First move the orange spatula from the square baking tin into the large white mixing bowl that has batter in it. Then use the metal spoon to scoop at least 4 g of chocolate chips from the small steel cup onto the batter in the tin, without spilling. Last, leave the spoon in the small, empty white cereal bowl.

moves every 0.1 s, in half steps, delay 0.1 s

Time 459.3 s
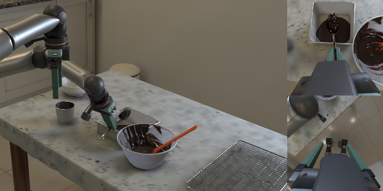C525 R438637549501600500508500400080e399591490 L479694598528589535583495445008e407636624

L508498496466506482500
L502498497466502482500
L501498498465498481500
L500498500463498483500
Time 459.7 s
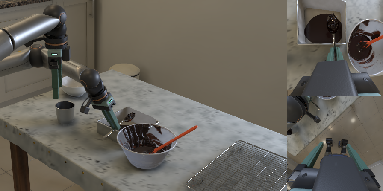C525 R438636549501600500508500400080e399591490 L481693597542590511579470446008e399640636

L502498501465498484500
L502498501466496482500
L502496501466494482500
L501494503465494484500e458516534
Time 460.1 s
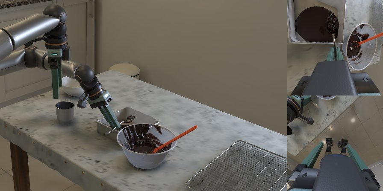C525 R438637549501600500508500400080e399591490 L482693598554583490574446459008e389645645

L502496504465492484500
L502496504465490484500
L503494507466490482500
L503494507468490483500
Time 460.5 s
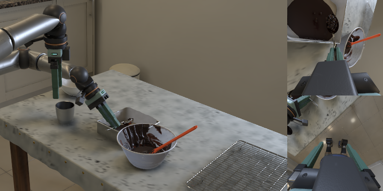C525 R438637549501600500508500400080e399591490 L482692598565571473568429480008e380649651

L503494507467488485500
L502496508467488485500
L503496509471488485500
L503496507478490490500
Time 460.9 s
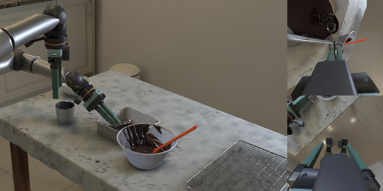C525 R437636549501600500508500400080e399591490 L483691600576555464560420504008e373653654

L502498504486494493500
hold
L500500500
hold
